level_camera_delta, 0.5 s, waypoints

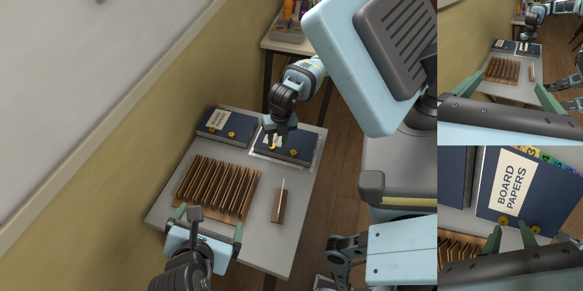R 158 826 730, 0 100 -1, 99 1 14, 38. L -52 567 300, 14 54 83, 94 20 -29, 110. Base. Camera 900, -5 75 66, 100 6 0

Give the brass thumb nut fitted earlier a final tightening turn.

R541500482501407501500 L500500500 B500500500
